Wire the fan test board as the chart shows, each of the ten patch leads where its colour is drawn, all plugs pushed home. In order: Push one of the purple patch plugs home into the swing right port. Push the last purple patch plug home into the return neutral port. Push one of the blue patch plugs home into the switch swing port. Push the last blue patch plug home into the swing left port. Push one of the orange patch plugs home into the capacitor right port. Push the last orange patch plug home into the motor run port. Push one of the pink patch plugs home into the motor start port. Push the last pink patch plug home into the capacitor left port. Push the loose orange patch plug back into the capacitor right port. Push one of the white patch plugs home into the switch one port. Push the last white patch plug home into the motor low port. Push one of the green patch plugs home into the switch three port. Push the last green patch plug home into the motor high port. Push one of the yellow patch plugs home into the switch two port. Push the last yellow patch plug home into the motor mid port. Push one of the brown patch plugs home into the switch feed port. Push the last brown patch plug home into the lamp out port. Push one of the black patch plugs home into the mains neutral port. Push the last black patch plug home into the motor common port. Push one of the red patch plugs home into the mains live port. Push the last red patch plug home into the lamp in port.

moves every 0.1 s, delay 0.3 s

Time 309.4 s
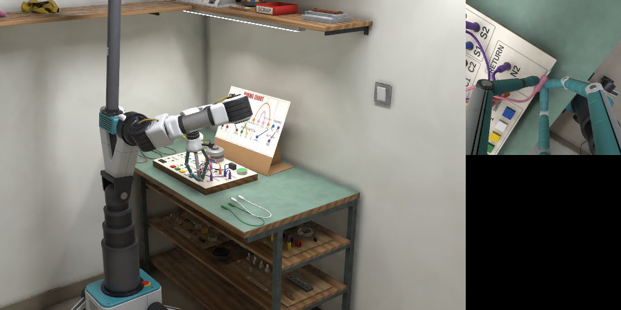C520 R459760897511599508422514439007t500486699i504506698m494505698e499658824

R497508500
hold
hold
hold
R498501501495500496500t500507498i501494500m502497500
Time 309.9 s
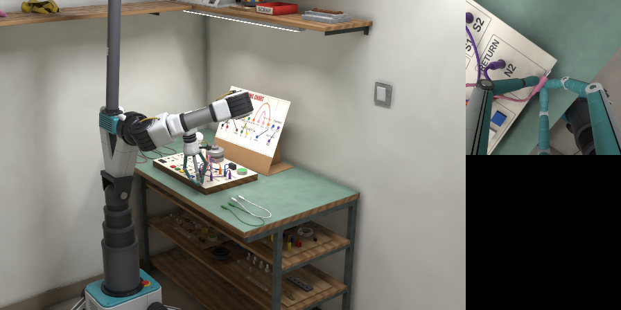C520 R458765897516599502427513434007t500486699i504506697m494505697e500658836

R497501502491501492500t500506498i503495500m500498500e495488545
R495502505484503486500t500505499i505496501m499499500
R495503506479504482500i505497501
R494504507476505479500t500505499m498500500
R494505507475506479500t500504499i505498501m498500501
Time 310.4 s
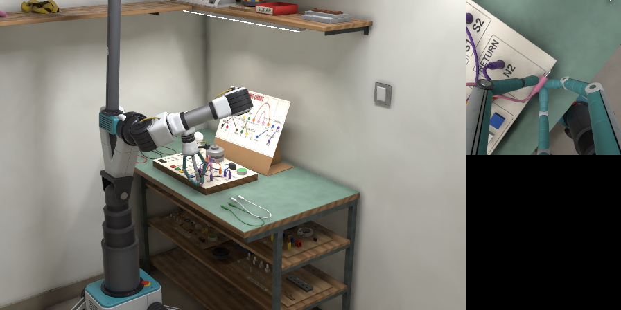C520 R458766897522598496427514433008t500485699i504506697m493505698e500656843

R494505506476506478500
R495506505476506478500e457522585
R495507505476506478500i501498500e455527577
R495507505476506479500t500502500
R496507504480505482500i499499500
